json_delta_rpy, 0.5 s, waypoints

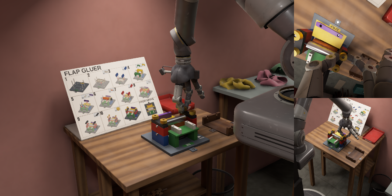R 573 -109 118, 0 0 -100, 31 -95 0, 19, tips 0 -22 176, 30 121 160, 0 21 178, -30 122 159. Base. Camera -238 735 547, 74 -60 -32, -64 -77 -4

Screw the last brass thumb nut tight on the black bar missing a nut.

{"arm": {"position": {"x": -0.1, "y": -0.3, "z": 0.3}, "rotation": {"roll": 0.1, "pitch": -0.5, "yaw": -43.5}, "grip": 0.02, "thumb": {"thumb_x": 0.0, "thumb_y": 20.5, "thumb_z": -8.6}, "index": {"index_x": 0.0, "index_y": -12.7, "index_z": 9.3}, "middle": {"middle_x": 0.0, "middle_y": -31.1, "middle_z": -14.7}, "ring": {"ring_x": 0.0, "ring_y": -15.4, "ring_z": 10.7}}, "base": {"forward": -0.1, "left": 0.0, "turn_left": 0.0}}
